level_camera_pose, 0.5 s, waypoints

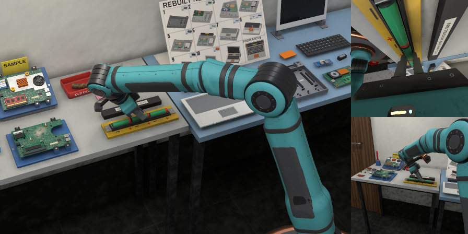R -70 1312 1492, 52 82 24, -42 0 91, 17. Camera 1351, 2 66 75, 100 -4 0
R483828623552582524458500591017

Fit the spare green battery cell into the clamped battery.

R483827623551583524458499591032
